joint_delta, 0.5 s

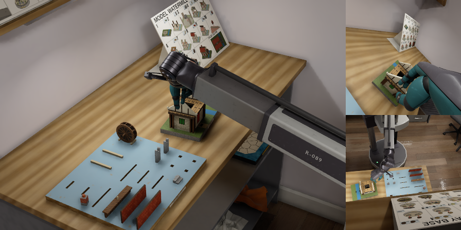R joints 24 100 205 -34 -85 67, 679 -387 1009, 1 0 -100, -3 -100 0, 17, tips 15 31 122, 23 63 123, 6 64 122, -9 32 78, -18 32 70. Torso joints 592. Base. Camera 336 1048 1954, 20 -80 -56, -97 -24 -2

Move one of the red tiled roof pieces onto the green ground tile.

R433496430544574383499t500500500i500500500m500500500r500500500l500500500 B500500500
